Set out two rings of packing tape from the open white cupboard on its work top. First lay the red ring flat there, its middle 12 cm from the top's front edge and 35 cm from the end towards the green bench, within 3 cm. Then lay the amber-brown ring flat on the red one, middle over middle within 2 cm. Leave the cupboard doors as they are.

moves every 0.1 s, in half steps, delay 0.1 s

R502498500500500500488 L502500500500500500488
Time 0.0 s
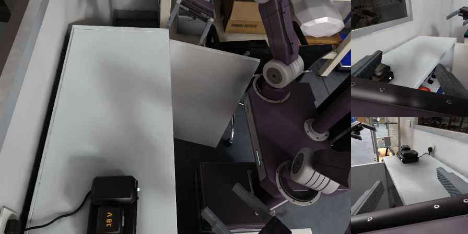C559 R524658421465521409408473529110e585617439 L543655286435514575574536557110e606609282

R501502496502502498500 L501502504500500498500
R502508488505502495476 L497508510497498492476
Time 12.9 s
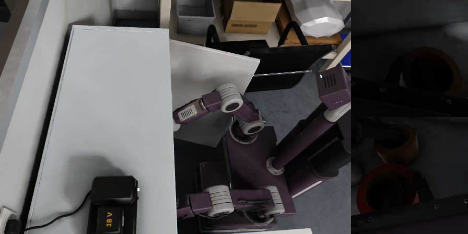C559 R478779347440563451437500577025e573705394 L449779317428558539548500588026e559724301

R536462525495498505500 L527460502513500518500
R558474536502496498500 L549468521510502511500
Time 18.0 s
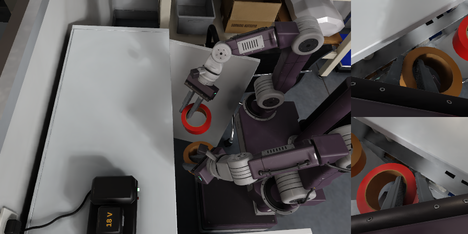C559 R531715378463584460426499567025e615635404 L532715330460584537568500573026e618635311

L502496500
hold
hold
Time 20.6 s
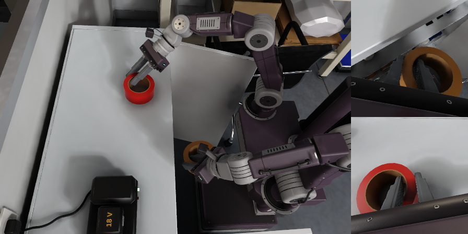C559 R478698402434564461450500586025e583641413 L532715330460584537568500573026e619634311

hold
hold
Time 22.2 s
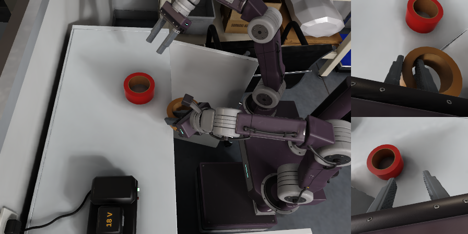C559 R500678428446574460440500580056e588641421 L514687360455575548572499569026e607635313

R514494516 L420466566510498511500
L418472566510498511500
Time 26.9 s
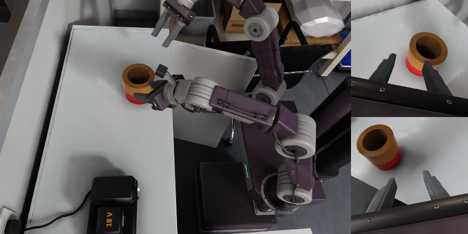C559 R503676433450577460438500578056e587642424 L494672370446568550568500574056e591640319

L540498456493498493500
L525500474495500495500
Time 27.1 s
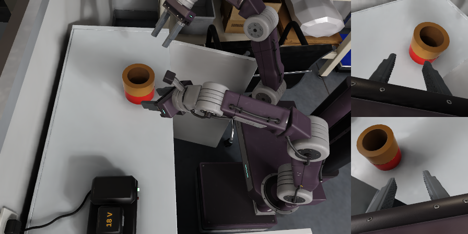C559 R503676433450577460438500578056e587643425 L500672364447571547567500575056e596637316

L511500488
L503500495
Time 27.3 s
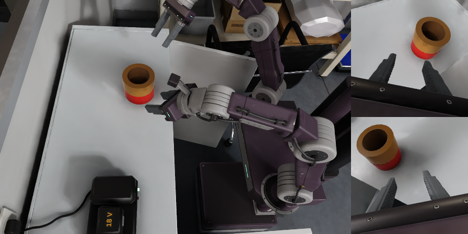C559 R503676433450577460438500578056e587643424 L503672361449573546567500575056e598637315

hold
hold
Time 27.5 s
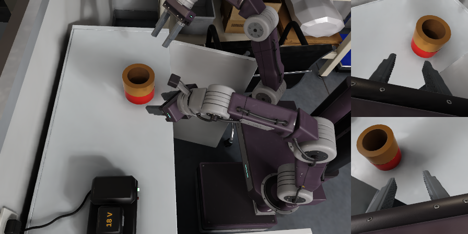C559 R503676433450577460438500578056e587642424 L503672361449573546567500575056e598637315

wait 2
L504500497
hold
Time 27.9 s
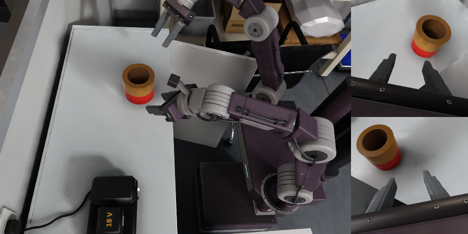C559 R503676433450577460438500578056e587642424 L503672361449573545567500575056e598637315

hold
hold
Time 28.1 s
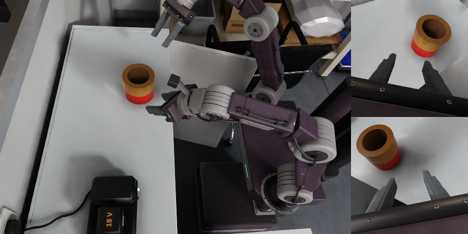C559 R503676433450577460438500578056e587642424 L503672361449573545567500575056e598637315

hold
hold
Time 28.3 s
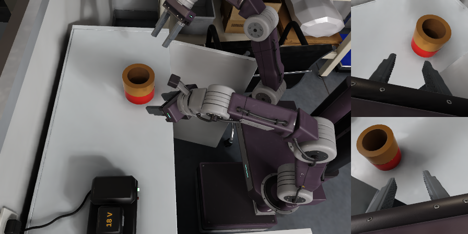C559 R503676433450577460438500578056e587642424 L503672361449573545567500575056e598637315

hold
hold
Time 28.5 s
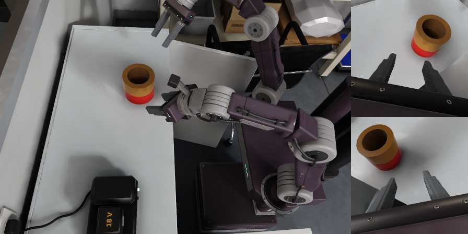C559 R503676433450577460438500578056e587642424 L503672361449573545567500575056e598637315

hold
hold
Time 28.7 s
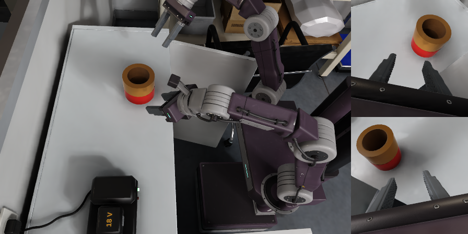C559 R503676433450577460438500578056e587642424 L503672361449573545567500575056e598637315

done
